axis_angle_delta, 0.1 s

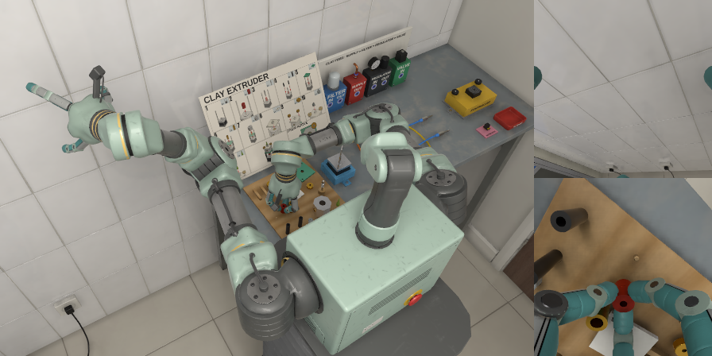R 422 -96 37, 0 0 -100, 99 13 0, 12, tips 0 -14 146, 12 6 145, -13 8 146. L 572 356 542, 91 24 -35, 25 -97 -2, 142, tips 0 82 147, 71 -41 147, -71 -41 147. Base. Camera -254 419 1236, 52 -35 -78, -54 -84 1

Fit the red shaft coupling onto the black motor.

right position: 0.0 -0.1 2.5; gripper: 0.0; thumb: 0.0 1.3 -0.7; index: -1.7 -0.8 -1.0; middle: 1.8 -1.1 -1.1
left position: 0.0 0.0 0.0
base: 0.0 0.0 0.0
